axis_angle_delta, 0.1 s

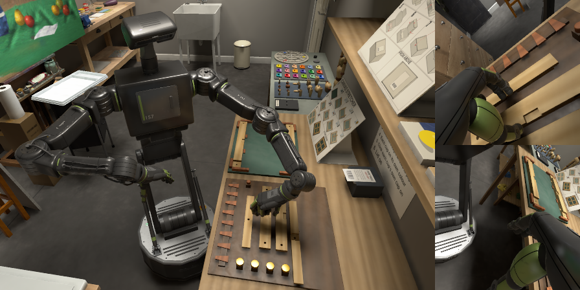R 347 -99 154, 0 1 -100, -62 78 0, 96, tips 15 -12 123, 21 106 124, 4 106 125, -13 107 122, -28 104 102. L 534 277 63, 0 0 -100, 49 87 0, 49, tips 15 -15 125, 24 -79 126, 7 -79 126, -10 -40 66, -21 -39 60. Base. Camera 1122 -114 926, -75 26 -61, 35 94 -3

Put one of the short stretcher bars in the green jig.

right position: 0.0 0.0 0.0; rotation: -0.09 -1.00 0.00 0.1; thumb: 0.0 0.0 0.0; ring: 0.0 0.0 0.0
left position: 0.1 0.0 -0.7; rotation: -0.05 -1.00 -0.05 0.3; gripper: 4.9; thumb: 0.0 0.1 0.0; index: 0.0 0.0 0.0; middle: 0.0 0.0 0.0; ring: 0.0 0.0 0.0; little: 0.0 0.0 0.0
base: 0.0 0.0 0.0
